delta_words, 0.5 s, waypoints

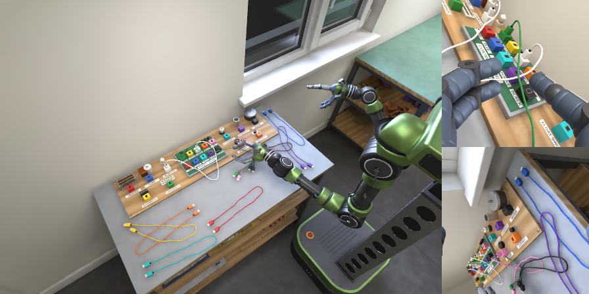R 480 971 1064, -70 62 36, 63 77 -11, 126, tips 0 -75 145, 12 74 146, -12 74 146. L 54 1069 784, -97 19 15, 5 -47 88, 25, tips 0 22 146, 12 -21 147, -12 -20 147. Base. Camera 1995, -1 79 61, 100 2 0

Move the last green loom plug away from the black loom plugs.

R right 0t500500500i500500500m500499500 L right 11 down 32 near 41 tipnear 22 ccw 23 tipright 8 close 1t500500500i500500500m500500500 B500500500
